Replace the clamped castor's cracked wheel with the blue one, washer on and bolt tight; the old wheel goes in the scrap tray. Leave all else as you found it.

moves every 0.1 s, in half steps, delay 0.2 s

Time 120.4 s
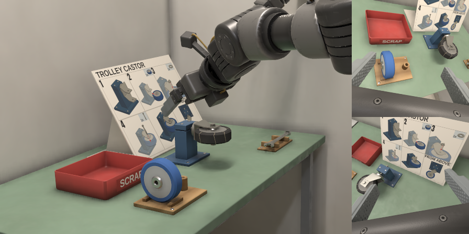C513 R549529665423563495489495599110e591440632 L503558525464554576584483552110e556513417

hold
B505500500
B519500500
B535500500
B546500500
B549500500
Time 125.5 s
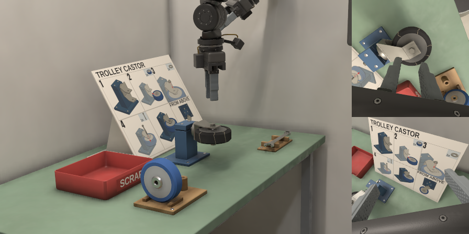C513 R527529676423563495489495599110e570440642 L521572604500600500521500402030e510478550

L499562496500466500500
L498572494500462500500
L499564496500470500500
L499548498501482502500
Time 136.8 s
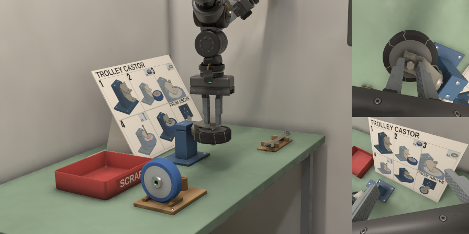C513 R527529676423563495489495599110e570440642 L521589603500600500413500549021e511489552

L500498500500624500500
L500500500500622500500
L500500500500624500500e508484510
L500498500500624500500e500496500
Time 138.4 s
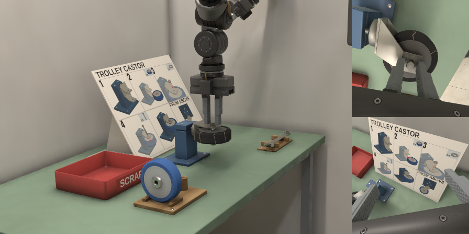C513 R527529676423563495489495599110e570440642 L521589603500600500587500450021e514481556

L500500500500610500500e500502500
L500500500500574500500
L500500500500534500500
hold
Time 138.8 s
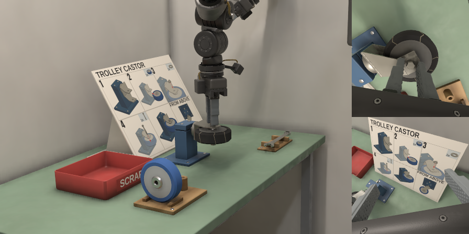C513 R527529676423563495489495599110e570440642 L521589603500600500519500402021e514480556

L500498500500500500479
hold
hold
hold
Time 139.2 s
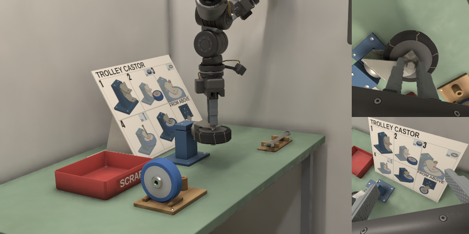C513 R527529676423563495489495599110e570439643 L521589604500600500511500401021e514480556

hold
L500500500
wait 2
L500500500500458500500
L500500500500416500500
L500500500500384500500
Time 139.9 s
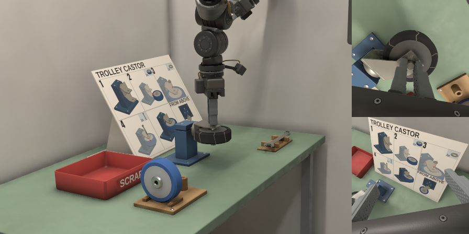C513 R527529676423563495489495599110e570439643 L521589603500600500511500401012e514480556

L500500500500378500500
L500500500500376500500
L500500500500378500500
L500500500500378500500
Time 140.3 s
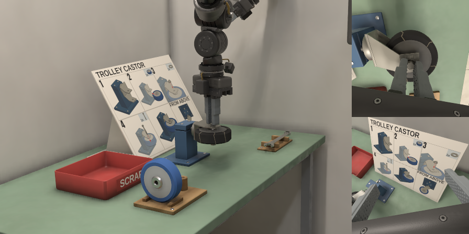C513 R527529676423563495489495599110e570439643 L521589603500600500569500427012e512485553

L500500500500376500500
L500500500501376502500
L500500500501376502500
L500500500500378500500e498516494
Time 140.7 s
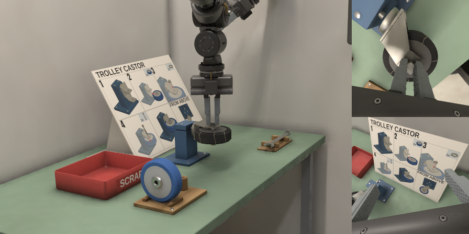C513 R527529676423563495489495599110e570439643 L521589603500600499600500500012e510491551

L500500500500376500500e499510498
L500500500500376500500e499496498
L500500500500376500500
L500500500500376500500e500496500
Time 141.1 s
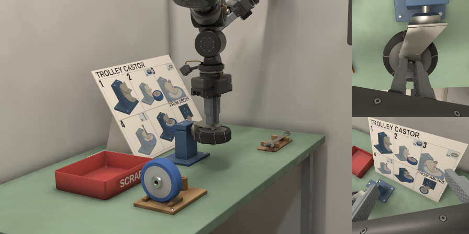C513 R527529676423563495489495599110e570440642 L521589603500600500569500573012e510495549

L500500500500376500500e499498498
L500500500500376500500e500492506
L500500500500376500500e499502498
L500500500500376500500e500500500
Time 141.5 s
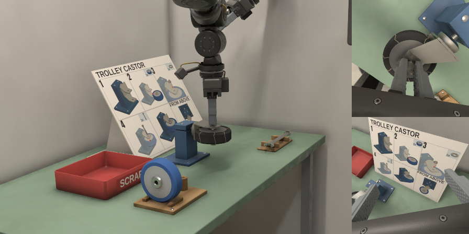C513 R527529676423563495489495599110e570440642 L521589603500600500494500600012e510495549

L500500500500376500500e500498500
L500500500500376500500e500498500
L500500500500378500500e500500500
L500500500500376500500e500502500
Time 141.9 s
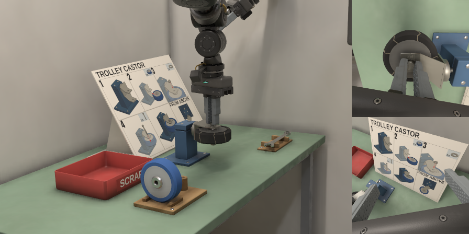C513 R527529676423563495489495599110e570440642 L521589603500600500423500564012e510495549

L500500500500378500500e501496502
L500500500500378500500
L500500500500390500510e500512500
L500500500500426500509
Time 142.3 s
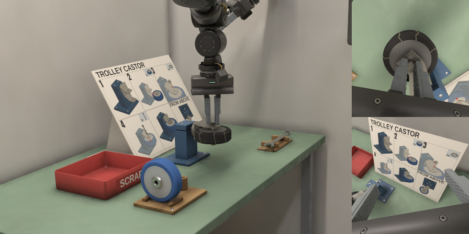C513 R527529676423563495489495599110e570440643 L521589603500600500401500488012e510495549

L500500500500466500500
hold
L500498500500508500500
L500498500500544500500
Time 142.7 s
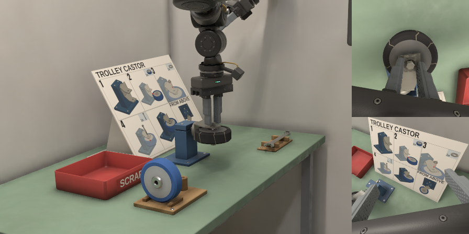C513 R527529676423563495489495599110e570440642 L521589603500600500420500440021e510497549

L500500500500584500500
L500500500500610500500
L503500501500620500500e504470509
L500498500500622500500
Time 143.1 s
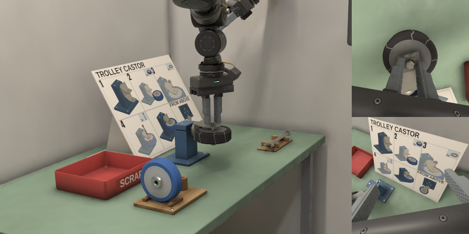C513 R527529676423563495489495599110e570440642 L521589603500600500411500454021e510495549

L502500499500624500500e507460517
L500500500500624500500
L500500500500624500500
L500498500500624500500
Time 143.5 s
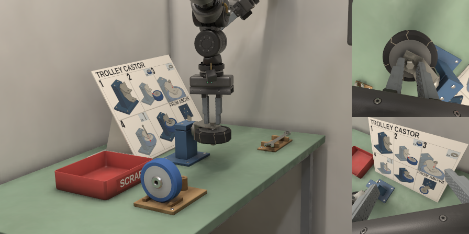C513 R527529676423563495489495599110e570440642 L521589603500600500408500539021e511490551

L500498500500624500500
L500500500500624500500e514464518
L500500500500622500500e506478509
L500498500500622500500
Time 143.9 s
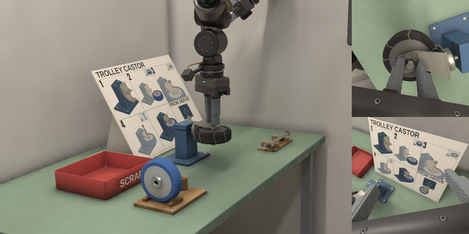C513 R527529676423563495489495599110e570440642 L521589603500600500466500594021e512483554

L502500499500624500500e500498500
L500500500500624500500e497502497
L500500500500624500500e497502497
L499500498500624500500e500498500
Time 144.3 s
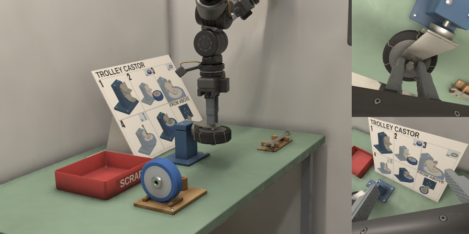C513 R527529676423563495489495599110e570440642 L521589603500600500535500594021e514480556

L500500500500624500500e497500497
L502500499500624500500e499504498
L500498500500624500500e500498500
L499500498500622500500e500498500
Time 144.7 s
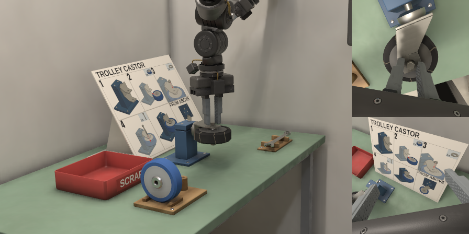C513 R527529676423563495489495599110e570440642 L521589603500600500596500529021e514480556

L500500500500622500500e500502500
L502502499500624500500e500502500
L500500500500624500500e500500500
L500498500500620500500e500494500
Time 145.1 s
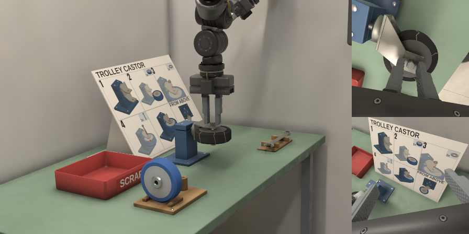C513 R527529676423563495489495599110e570440642 L521589603500600500587500450021e514480555

L500500500500610500500
L502500499500574500500
L500498500
L500498500500506500500
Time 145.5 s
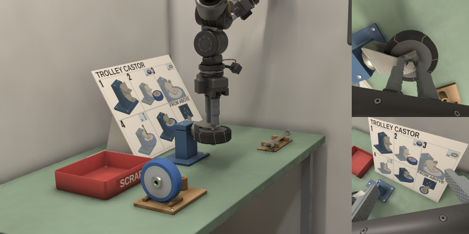C513 R527529676423563495489495599110e570440643 L521589603500600500526500403021e514479556

L500500500500500500479
L500500500
hold
hold
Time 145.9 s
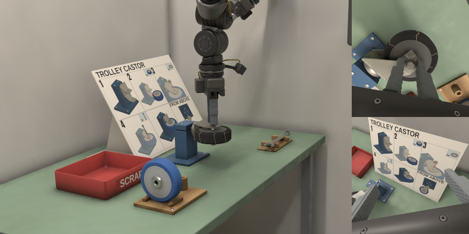C513 R527529676423563495489495599110e570440642 L521589603500600500512500401021e514478556

hold
hold
L500498500500458500500
L500498500500416500500
L500498500500386500500
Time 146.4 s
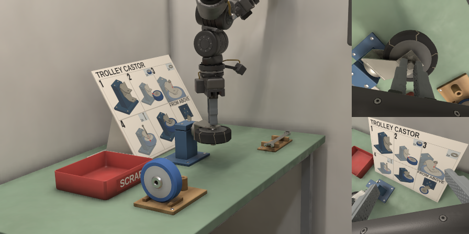C513 R527529676423563495489495599110e570440642 L521589603500600500512500401012e514478556

L500498500500380500500
L500498500500376500500
L500498500500376500500
L500498500500378500500
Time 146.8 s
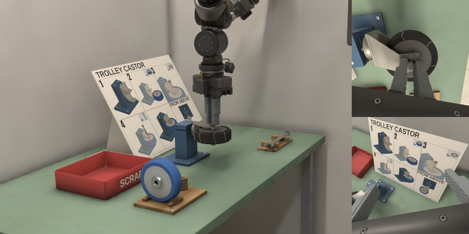C513 R527529676423563495489495599110e570440642 L521589603500600500569500427012e512483554

L500498500500378500500
L500498500500376500500
L500498500500376500500
L500498500500376500500
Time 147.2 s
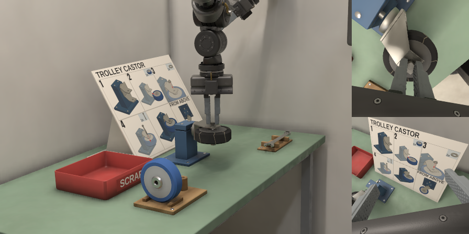C513 R527529676423563495489495599110e570440642 L521589603500600500600500500012e511490551

L500498500500376500500e499510496
L500498500501378502500
L500498500501376502500e500494500
L500498500500376500500e499498498
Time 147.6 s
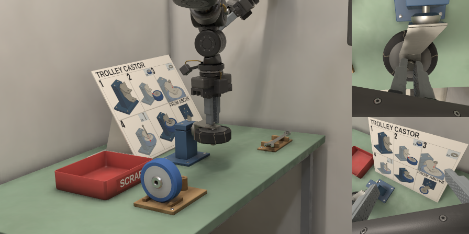C513 R527529676423563495489495599110e570440642 L521589603500600500568500573012e510495549

L500498500500376500500e500492500
L500498500500376500500e499500498
L500498500500376500500e499498498
L500498500500378500500e499502498
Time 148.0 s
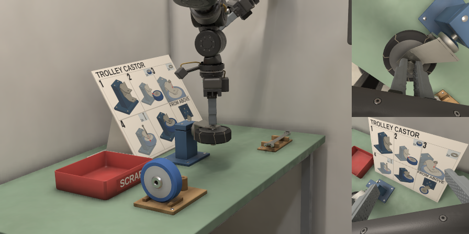C513 R527529676423563495489495599110e570440643 L521589603500600500494500600012e510495549

L500498500500376500500e499498498
L500498500500376500500e500496500
L500498500500376500500e500500500
L500498500500376500500e500496500
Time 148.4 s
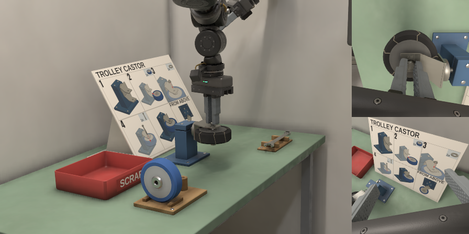C513 R527529676423563495489495599110e570440642 L521588603500600500424500564012e510495549

L500498500500378500500e499500498
L500498500500380500500e500494506
L500498500500390500510
L500498500500426500509
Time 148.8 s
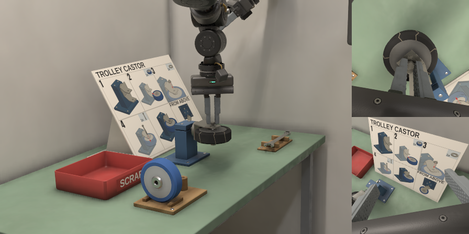C513 R527529676423563495489495599110e570439643 L521588603500600500401500488012e510495549

Le500500500
L500500500500494500500
L502500499500508500500
L502500499500542500500
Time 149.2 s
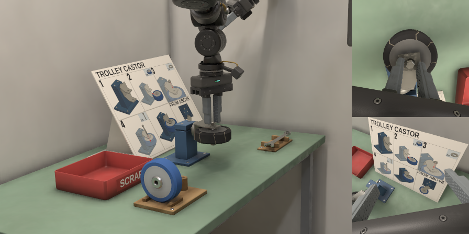C513 R527529676423563495489495599110e570440642 L521588603500600500420500440021e510496549

L500500500500582500500
L500500500500610500500
L500500500500622500500e505466513
L502500499500624500500
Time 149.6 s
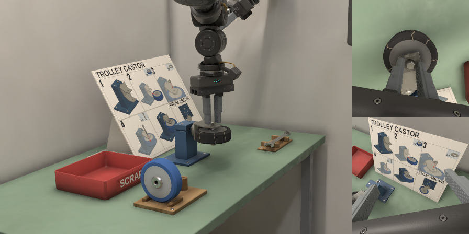C513 R527529676423563495489495599110e570440642 L521588603500600500408500461021e510494550

L500498500500624500500
L500498500500622500500
L500498500500624500500e508462516
L500500500500624500500
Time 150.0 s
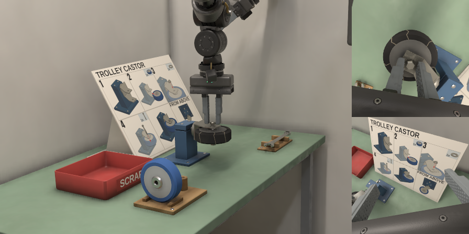C513 R527529676423563495489495599110e570440642 L521588603500600500408500539021e511488552

L502500499500624500500
L500500500500622500500e508484510
L500498500500624500500
L500500500500624500500e500498500
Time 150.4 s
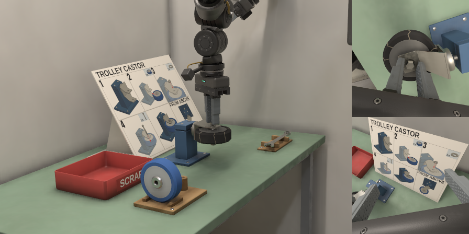C513 R527529676423563495489495599110e570439643 L521588603500600500466500594021e513482555

L499500498500624500500e496506495
L500500500500622500500
L500498500500624500500e500496500
L502500499500624500500e500498500
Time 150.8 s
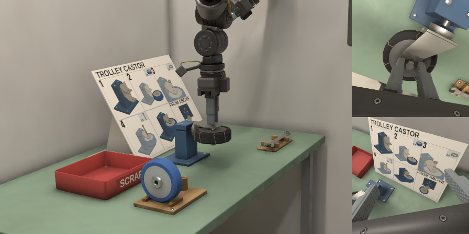C513 R527529676423563495489495599110e570440642 L521588603500600500545500589021e513481555

L502500499500624500500e496504495
L500500500500624500500e497500497
L500500500499624498500e497500497
L500500500499622498500
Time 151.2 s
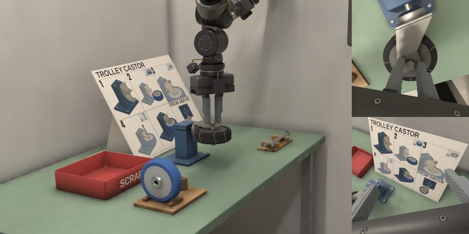C513 R527529676423563495489495599110e570440642 L521588603500600500596500529021e514480555

L500500500500624500500e500498500
L500498500500624500500e497500497
L500500500500624500500e497502497
L500500500500620500500e500504500
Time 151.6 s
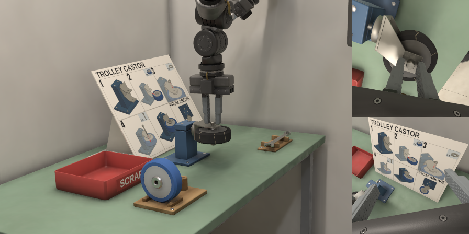C513 R527529676423563495489495599110e570440642 L521588604500600500587500450021e514479556

L500500500500610500500
L500500500500574500500
L500500500500534500500
hold
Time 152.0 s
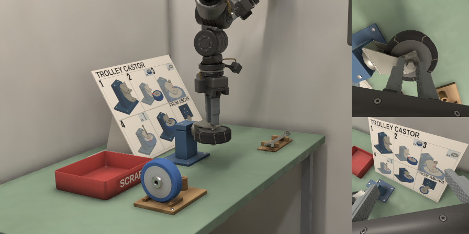C513 R527529676423563495489495599110e570440642 L521588604500600500526500404021e514480556

L499498498500500500479
hold
hold
hold
